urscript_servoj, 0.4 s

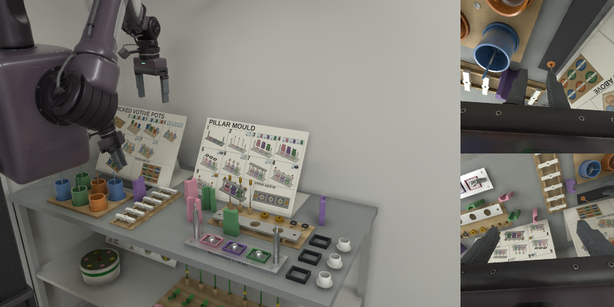R joints 148 -13 -135 84 -29 61 -161, 472 85 421, 0 0 -100, 0 100 0, 110. L joints 84 69 -110 95 -50 6 53, 479 332 115, 15 -27 -95, 88 47 0, 26. Torso joints 872. Base. Camera -325 -970 729, 69 63 -37, 67 -75 -3
servoj([2.5878, -0.2281, -2.3574, 1.4720, -0.5087, 1.0624, -2.8139]) # right
rq_move(0) # right
servoj([1.4603, 1.2109, -1.9161, 1.6609, -0.8724, 0.1069, 0.9319]) # left
rq_move(195) # left
set_torso([0.872])
set_base([0.000, 0.000, 0.0000])

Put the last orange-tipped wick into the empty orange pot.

servoj([2.5897, -0.2284, -2.3546, 1.4739, -0.5096, 1.0623, -2.8119]) # right
servoj([1.4224, 1.0265, -1.8674, 1.5089, -0.8653, 0.0957, 1.0615]) # left
